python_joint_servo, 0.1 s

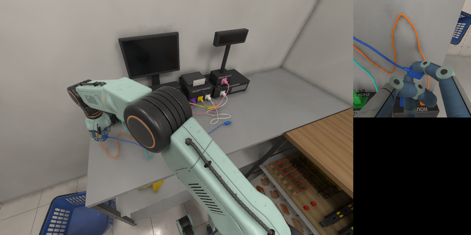R joints -33 41 60 -3 65 -32, 527 364 71, 4 10 -99, 41 91 11, 22, tips 0 29 102, 14 0 144, -14 0 145. Torso joints 153. Base. Head -21 47. Camera 57 182 603, 64 -24 -73, -35 -94 0
arm.servo_j([-0.576, 0.718, 1.044, -0.044, 1.129, -0.566])
arm.gripper.move(0.022)
arm.move_thumb(0.000, 0.029, 0.102)
arm.move_index(0.014, 0.000, 0.144)
arm.move_middle(-0.014, 0.000, 0.145)
torso.move(0.153)
base.move(0.000, 0.000, 0.000)
head.move(-0.360, 0.820)

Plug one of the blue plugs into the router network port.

arm.servo_j([-0.592, 0.810, 0.882, -0.047, 1.189, -0.552])
arm.gripper.move(0.007)
arm.move_thumb(0.000, 0.028, 0.102)
arm.move_index(-0.011, -0.003, 0.131)
arm.move_middle(0.010, -0.003, 0.132)
